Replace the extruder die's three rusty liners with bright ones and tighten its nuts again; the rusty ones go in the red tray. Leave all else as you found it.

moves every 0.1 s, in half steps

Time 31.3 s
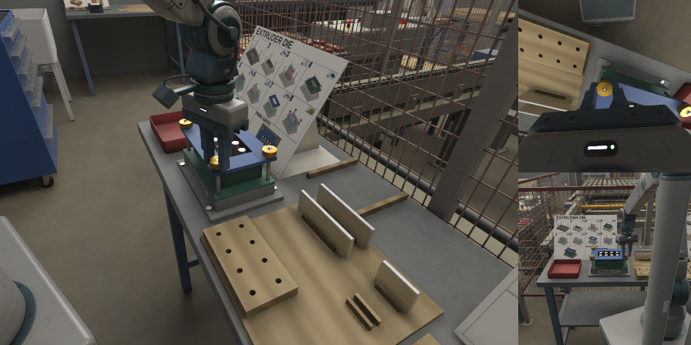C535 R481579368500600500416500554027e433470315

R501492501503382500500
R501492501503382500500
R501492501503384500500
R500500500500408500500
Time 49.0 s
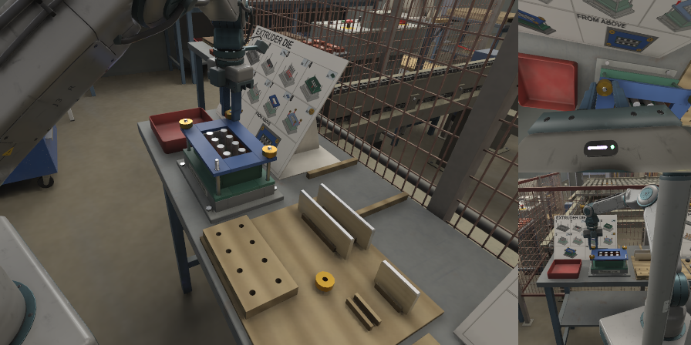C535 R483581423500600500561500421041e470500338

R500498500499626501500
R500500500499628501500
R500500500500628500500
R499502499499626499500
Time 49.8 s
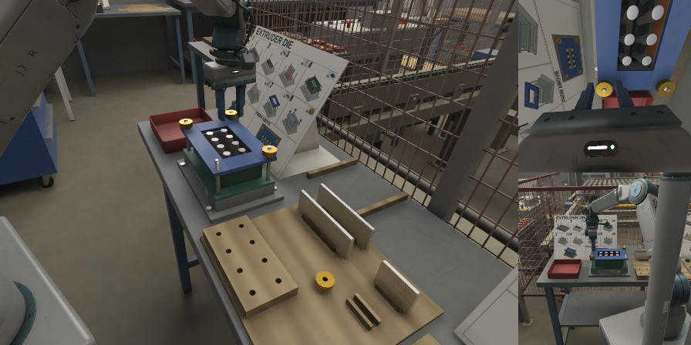C535 R483580423500600501411501454039e457493343

R500500500499626501500
R501500499497628500500
R500500500499628499500
R499500501500628500500
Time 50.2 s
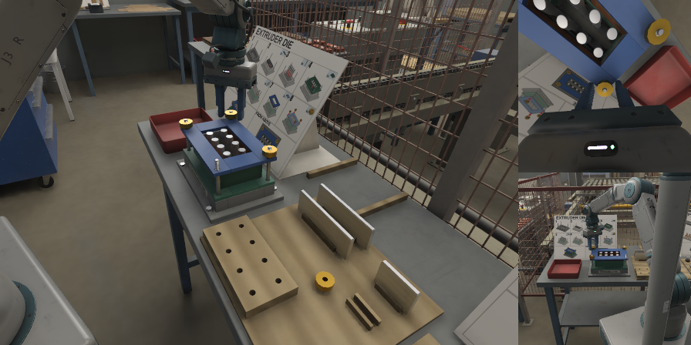C535 R483580423500600500408500539039e451491347

R500500500500626500500
R501498499500626500500
R500500500499626499500
R499500499499628501500e478496512
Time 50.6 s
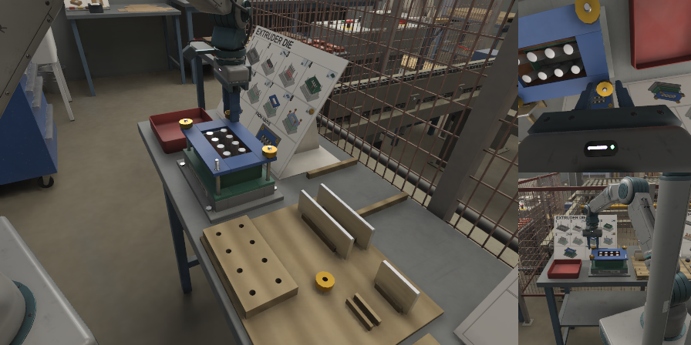C535 R483580423500600500471500596039e445489350

R500500500499628501500
R501500499500628500500
R500500500499626499500
R497500500499626499500
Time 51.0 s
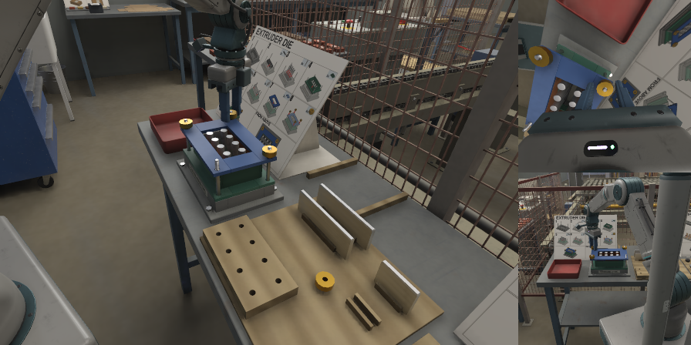C535 R483580423500600500555500583039e440489353

R500500500500628500500
R500500500500628500500
R501500499500626500500
R500500500499618501500
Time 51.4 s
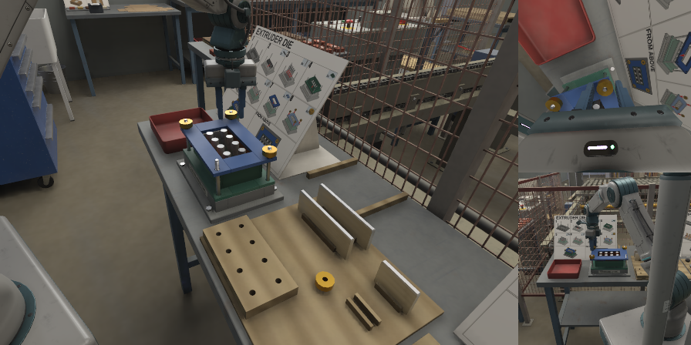C535 R483580423500600501599500511039e435489356

R500500500499578501500
R500500500499534499500
hold
hold
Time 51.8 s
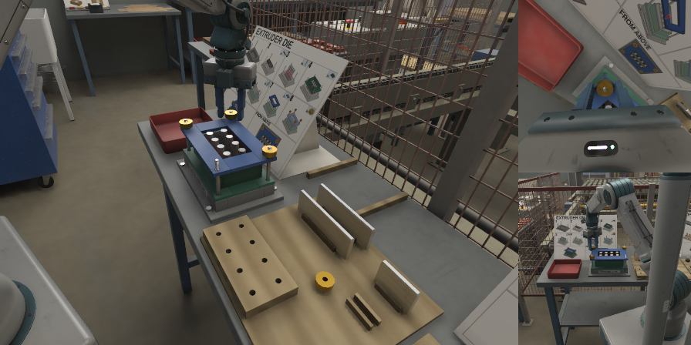C535 R483580423500600500597500475039e432490358

hold
R500500500501450501479
R500498500501402501500e529496481
R501498499500374500500
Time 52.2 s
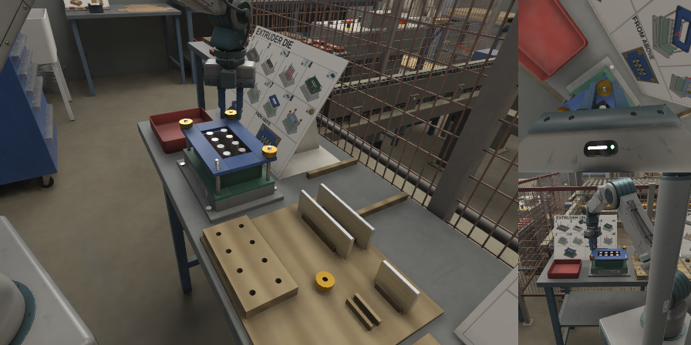C535 R483581423500600500600500506027e435489356

R500498500500372500500
R500498500501372501500
R500498500501374501500
R499498499501374501500
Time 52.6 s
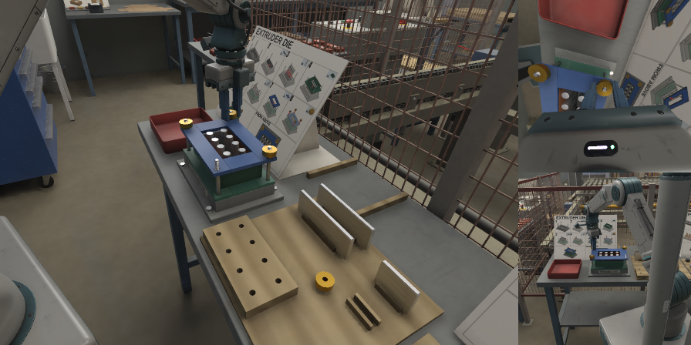C535 R483581423500600500559500581027e440489353

R499498499501372501500
R499498499501372501500
R499498499501372501500
R499498499501372501500
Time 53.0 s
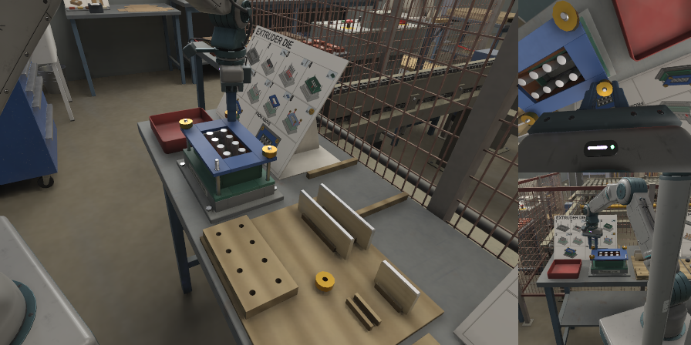C535 R483581423500600500475500597027e445489350

R499498499501372501500e533506480
R499498499501374501500
R499498499501374501500
R499498499501372501500
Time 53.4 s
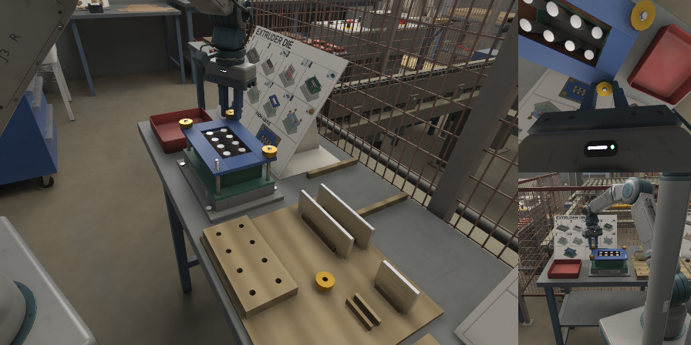C535 R483580423500600500410500543027e451491347

R499498499501372501500
R499498499501372501500
R500498497501374501500
R500498497500374500500e537514481
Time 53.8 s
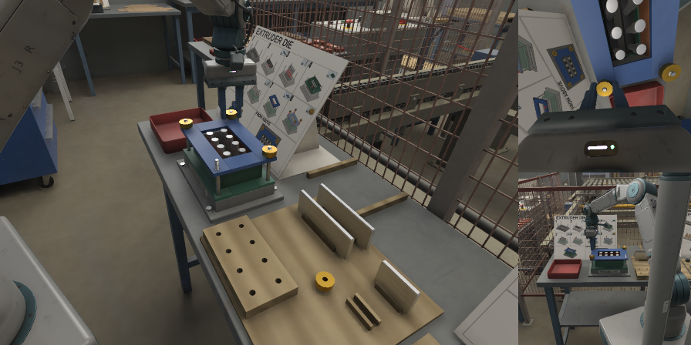C535 R483580423500600500409501458027e457493344

R500498497500372500500
R500496497501372501500
R500496497500372500500
R500496497500374500500
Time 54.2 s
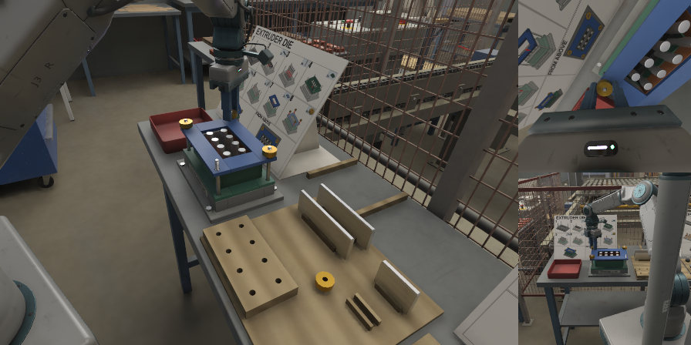C535 R483580423501600500475500403027e464496340

R501496499500372500500
R501496499500372500500
R500496500501380501500
R500496500500422500500
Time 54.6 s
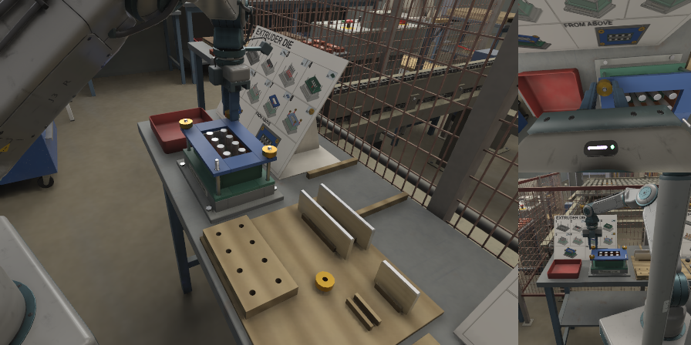C535 R483581423500600500557500418027e470500338

R500496500500468500500
hold
hold
R500496500500548500514e493494501
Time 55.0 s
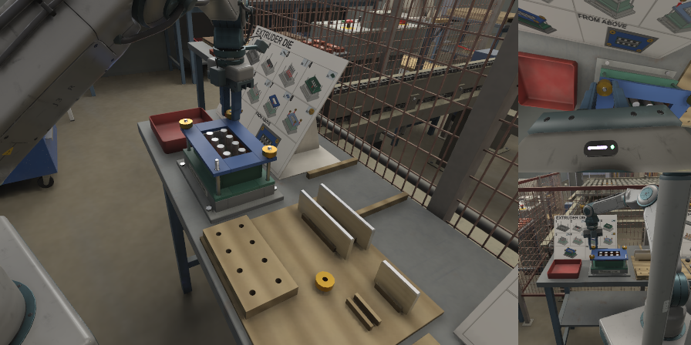C535 R483581423500600500568500427027e470501338

R500496500500598500512
R500498500500626500500
R499502499499628501500
R499502499499626501500
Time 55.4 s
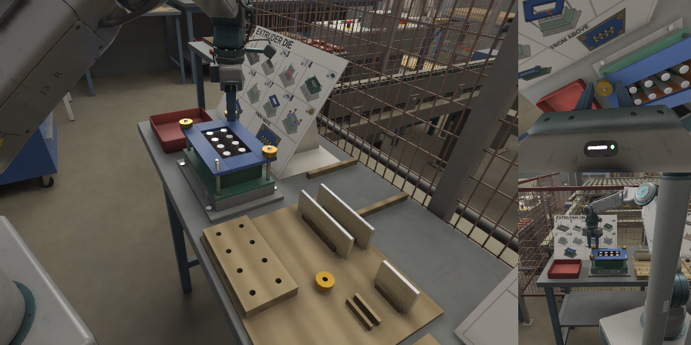C535 R483580423500600500500500400039e466497340

R500500500500626500500
R500500500499628499500
R500500500499628499500
R500500500500628500500e474488513
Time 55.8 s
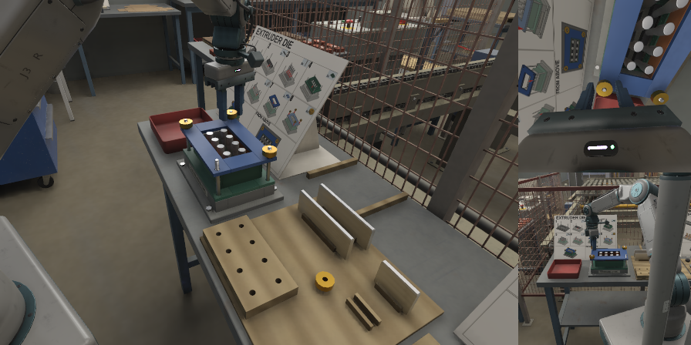C535 R483580423500600500423500436039e459493343

R500500500500626500500
R500500500500626500500
R500500500499626501500
R499500499499628501500
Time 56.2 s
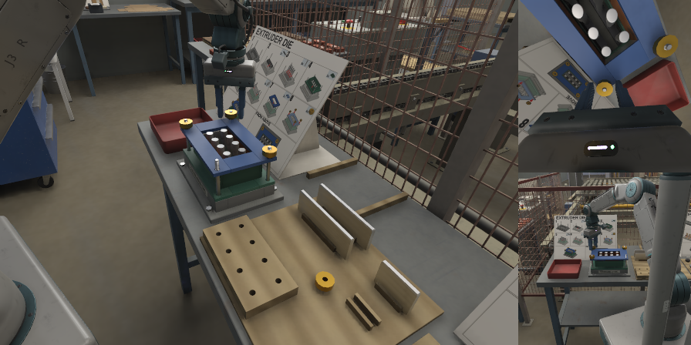C535 R483580423500600500402500518039e453491345

R501500499500628500500
R500500500499628499500
R500498500499626499500
R500500500499626501500
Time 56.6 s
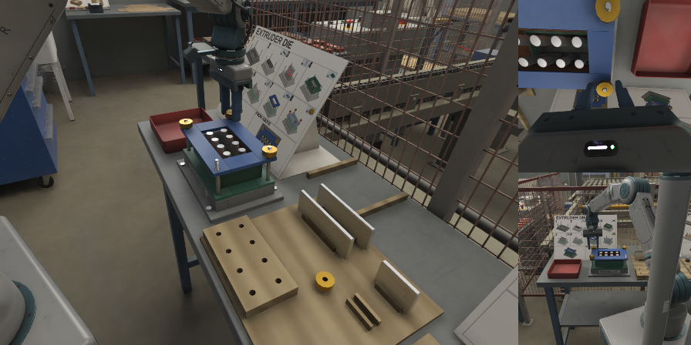C535 R483580423500600500451500587039e447489349

R500500500500628500500e478498512
R500500500500628500500
R499500499500626500500
R500500500500626500500
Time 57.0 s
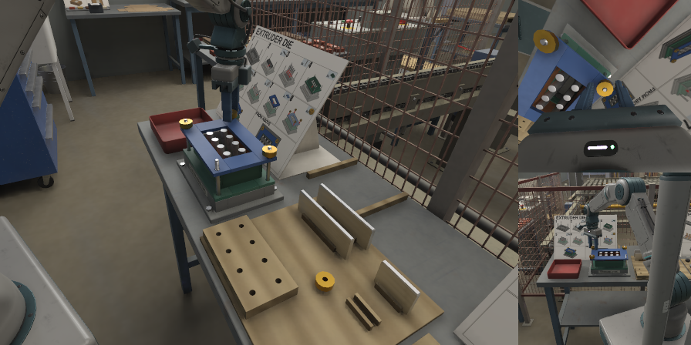C535 R483580423500600501536499593039e442489351

R500500500497628500500
R500500500497628500500
R500500500500626500500
R500500500500626500500
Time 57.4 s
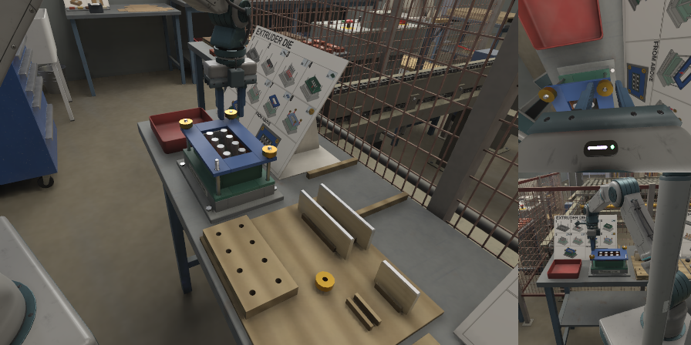C535 R483580423500600500595500532039e436489355

R501500499500620500500
R500500500499580499500
hold
R500500500500504500500
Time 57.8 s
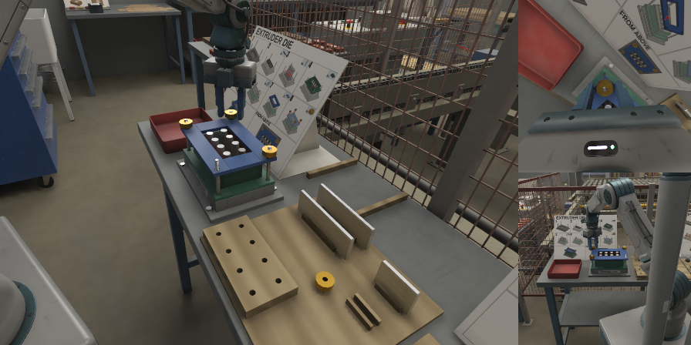C535 R483580423501600500597500476039e432490357

hold
hold
R500500500500452500479
R500498500500402500500
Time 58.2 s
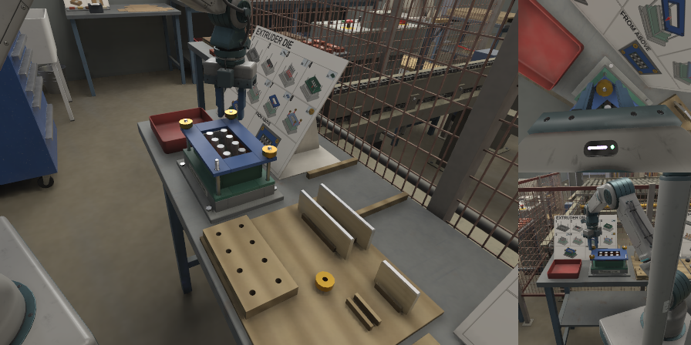C535 R483580423500600500599500485030e433490357

R501498499500374500500
R500498500501372501500e532496478
R499498499501374501500
R499498499501374501500
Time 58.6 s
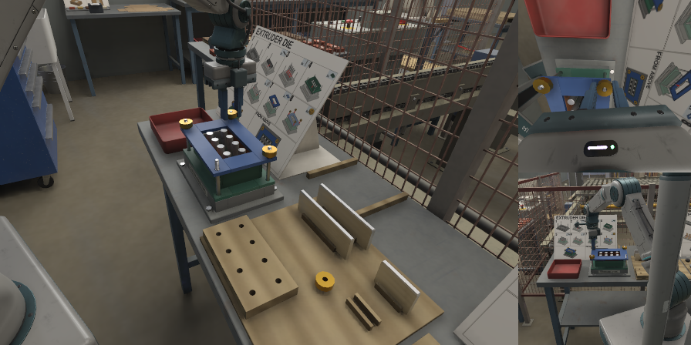C535 R483580423500600500575500566027e439489354

R499498499500372500500
R499498499501372501500
R499498499501372501500
R499498499501372501500
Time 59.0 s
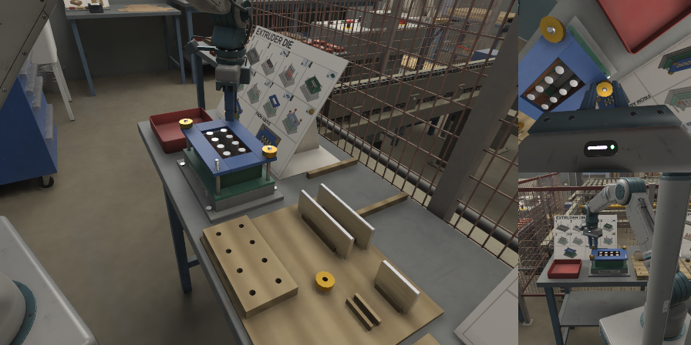C535 R483580423500600500497500600027e444489351

R499498499501372501500e533504480
R499498499501374501500
R499498499501374501500
R499498499501372501500
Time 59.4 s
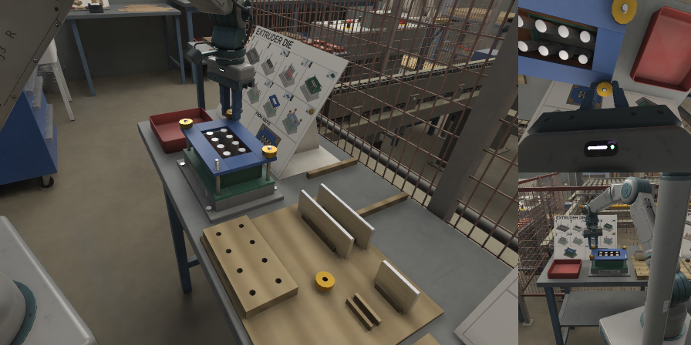C535 R483580423500600500421500562027e450490347

R499498499501372501500
R499498499501372501500
R499498499501372501500
R499498499501372501500
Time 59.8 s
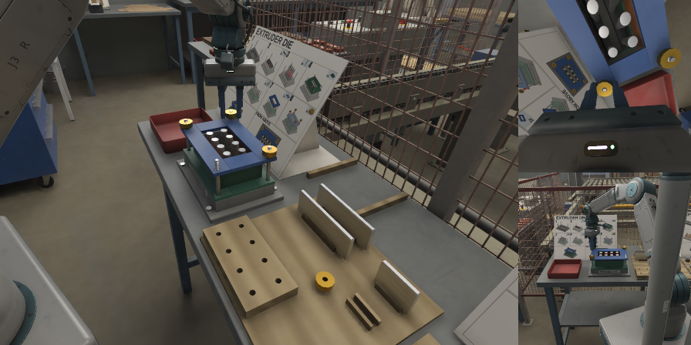C535 R483580423501600500402501478027e455492344

R499498499501374501500e537516481
R499498499501374501500
R499496499500372503500
R499496499501372501500
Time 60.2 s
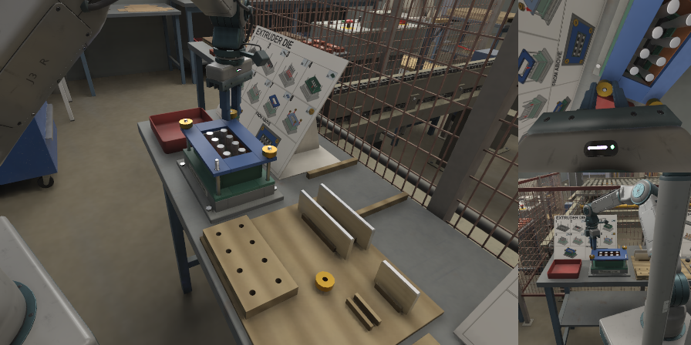C535 R483580423501600500454500411027e462495341

R499496499501372501500
R499496499500374500500
R499496499500374500500
R499496499500380500500
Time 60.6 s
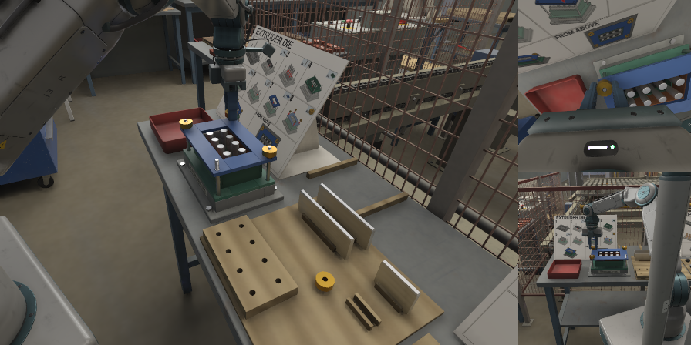C535 R483580423501600500539500408027e468499339

R500496500500420500500e524520491
hold
hold
R500496500500500500500
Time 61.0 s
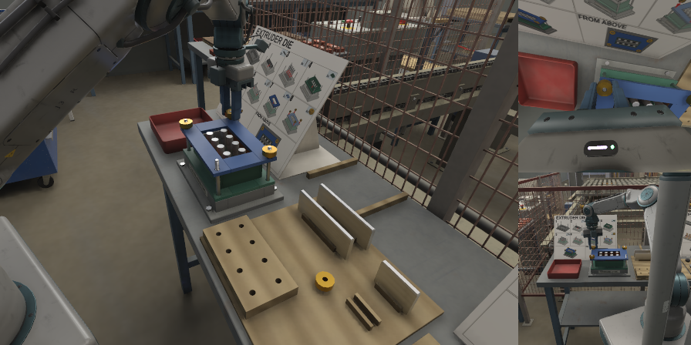C535 R483580423501600500568500427027e471501338

hold
hold
R500500500
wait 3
R500498500500548500514
R499498499500598500512
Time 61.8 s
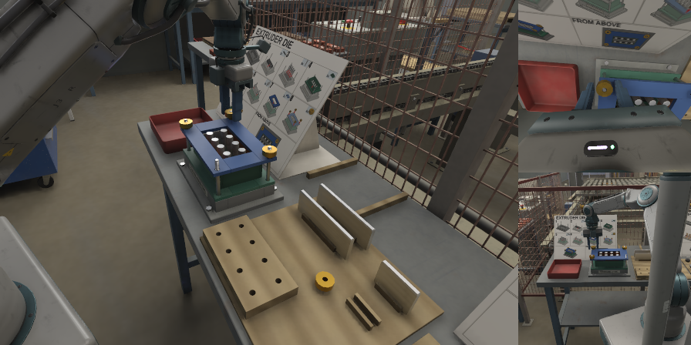C535 R483580423500600500552500415041e470501338

R499498499500626500500
R499500499500626500500
R500500500499626501500
R500498500499628501500e473484512
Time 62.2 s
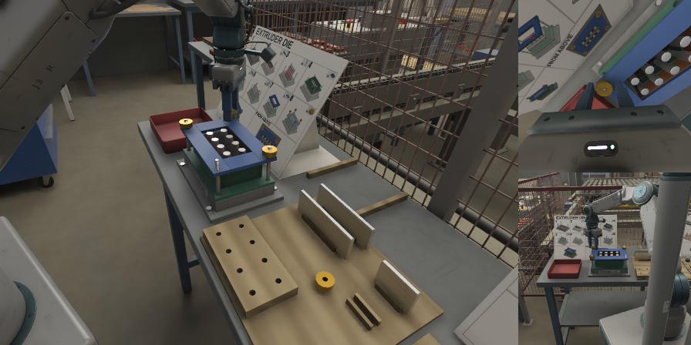C535 R483580423500600500468500405039e464496340

R500498500500628500500
R500500500499628499500
R500500500500626500500
R500500500500626500500
